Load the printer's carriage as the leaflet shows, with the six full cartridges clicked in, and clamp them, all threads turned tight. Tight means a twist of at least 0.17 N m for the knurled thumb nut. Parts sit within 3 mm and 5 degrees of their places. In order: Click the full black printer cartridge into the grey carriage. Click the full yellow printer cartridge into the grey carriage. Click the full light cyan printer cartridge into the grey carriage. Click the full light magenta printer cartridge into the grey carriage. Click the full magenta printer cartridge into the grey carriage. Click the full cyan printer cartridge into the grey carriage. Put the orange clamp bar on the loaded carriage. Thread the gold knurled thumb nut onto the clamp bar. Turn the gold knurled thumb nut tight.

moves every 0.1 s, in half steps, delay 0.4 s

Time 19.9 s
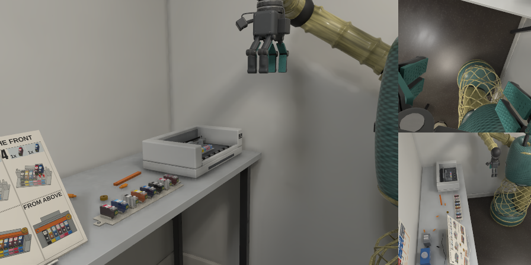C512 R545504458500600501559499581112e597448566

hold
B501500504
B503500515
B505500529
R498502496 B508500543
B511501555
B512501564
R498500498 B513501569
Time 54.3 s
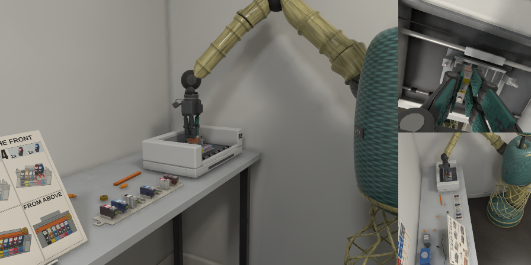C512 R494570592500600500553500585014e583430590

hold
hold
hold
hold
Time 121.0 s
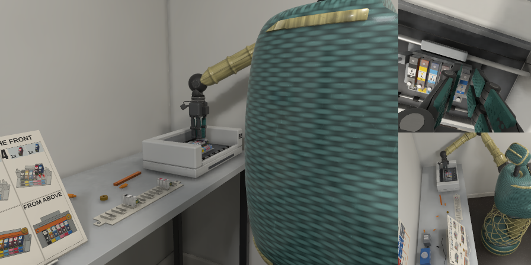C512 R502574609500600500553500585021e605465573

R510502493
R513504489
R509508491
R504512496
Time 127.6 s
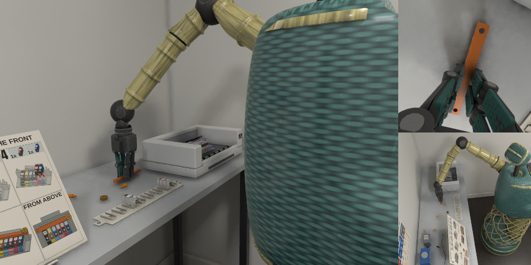C512 R432592538500600500590500456015e517446536

R530402528500502498500e566456504
R540412538500504498500e571462510
R549420545e575466513
R558434557500502498500e579474517
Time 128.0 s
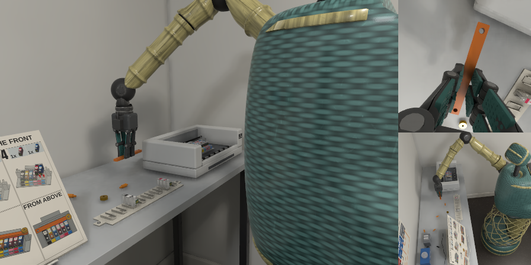C512 R435570540499600500589501455015e529434535

R564448564500502498500e577482519
R570466570500504500500e578490523
R575478572500504500500e576494525
R577492571e572502528
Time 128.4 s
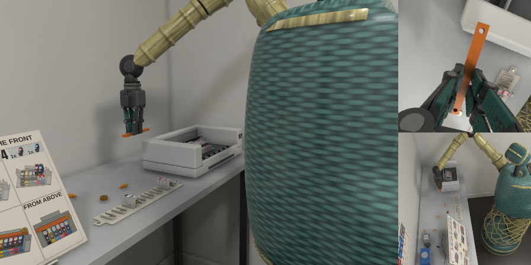C512 R444552548499600500588501453015e546427538

R577502571502502498500e568508528
R577512573502504498500e562512526
R577520573e558516527
R572528570500502498500e554520527
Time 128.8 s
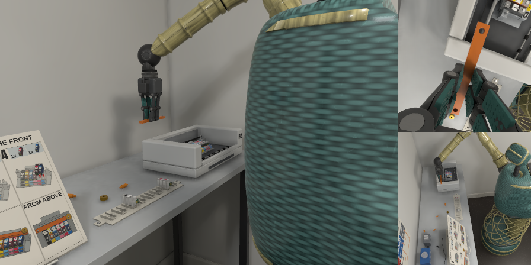C512 R460545563499600500587501451015e563425544

R570536568500502500500e548522527
R568546566502504500500
R566554560
R553562549
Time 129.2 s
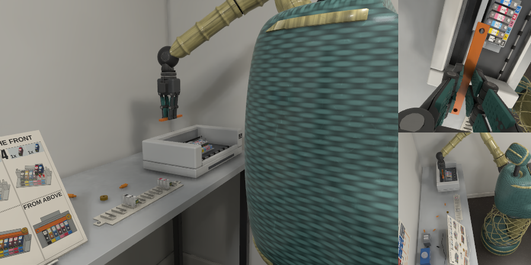C512 R476548579499600500586500449015e577429550

R538566536500502498500e506530526
R517558517e489522517
R504542504e487516511
R500522498e492508504
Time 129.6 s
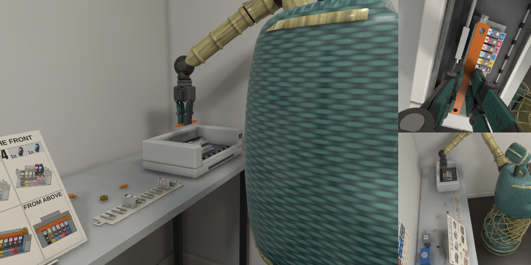C512 R491559593499600500585501448015e585436557

Re498500500
hold
hold
R500500498
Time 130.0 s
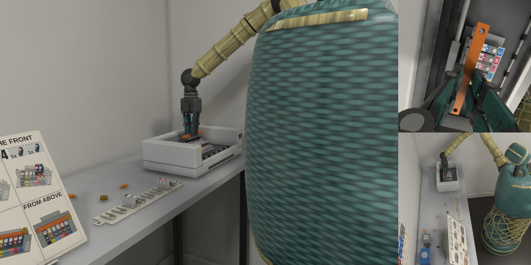C512 R494570596500600500585500447015e583440559

R498504500
R498508502
R498510502
R500510500
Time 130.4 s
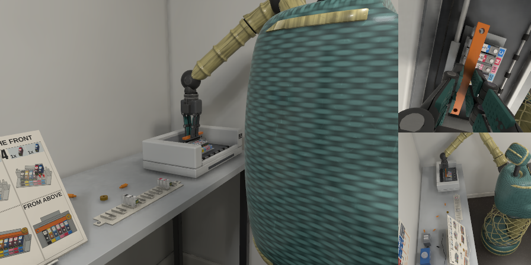C512 R494570596500600500585500447015e583440559

R500510498
R500510498
R500510498
R500510500
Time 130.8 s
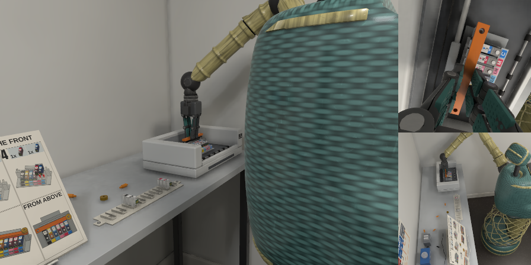C512 R494573597500600500585500447015e582441560

R500510500
R500510498
R500510498
R500510498
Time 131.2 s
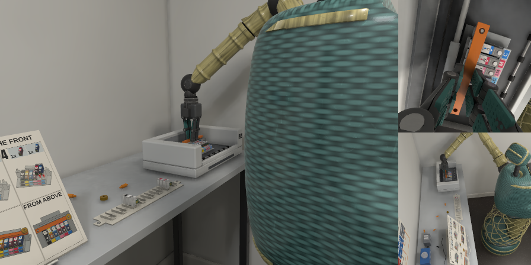C512 R494575597500600500585500447015e581442561

hold
hold
R500504500500500502510
R500504500500500502508
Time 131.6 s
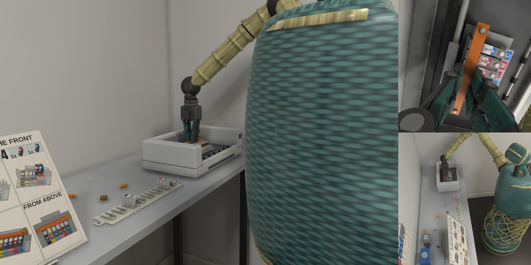C512 R494577597500600500585500447015e580443562

R500502500500500500500
hold
hold
hold
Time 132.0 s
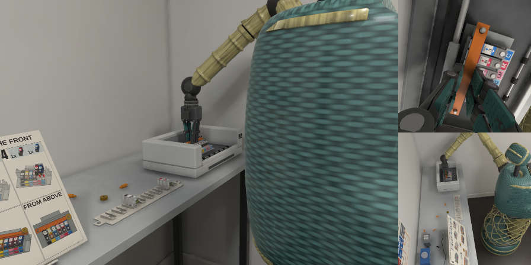C512 R494578597500600500585500447024e581443562

R498478498e504488492
R498456496e513478485
R493438488500496500500e517474483
R486436475500492500506e513472481
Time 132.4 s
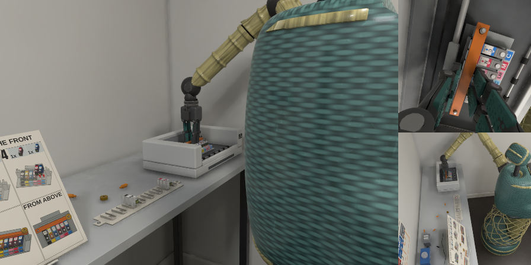C512 R494578597500600500585500447023e580443562

R469448450500488500500e495470476
R451462425500482500510e476472475
R440474411500478500500e465476478
R440482407500478500506e457480479
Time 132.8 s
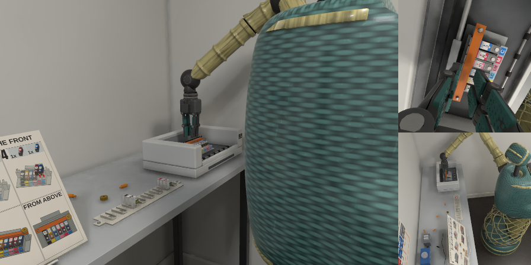C512 R493566594499600500586500449025e583438558

R442490409500476500500e453486481
R442494409500474500505e451490483
R440496408498474500500e449492483
R440500406498474500506e445496481
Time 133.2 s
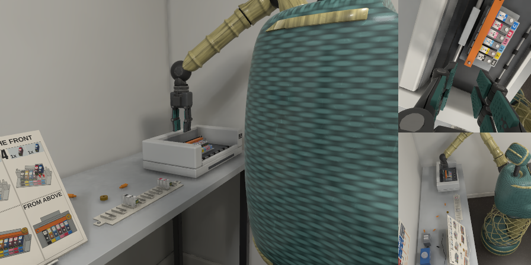C512 R481560577500600500593501463042e576432553

R440502408500474500500e443498481
R440504408500472500506e441500482
R440506408498472500500e441502482
R440508408498472502500e439504480
